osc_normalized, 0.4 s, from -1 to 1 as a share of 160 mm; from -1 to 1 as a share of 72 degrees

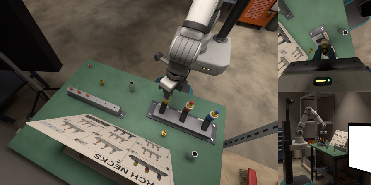R 481 -47 150, 0 0 -100, -93 38 1, 20. Base. Camera 795 -57 609, -50 -19 -84, -38 93 1

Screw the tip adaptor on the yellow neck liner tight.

[0.002, 0.006, -0.001, -0.007, 0.000, -0.637, 1.00, 0.000, 0.000, 0.000]
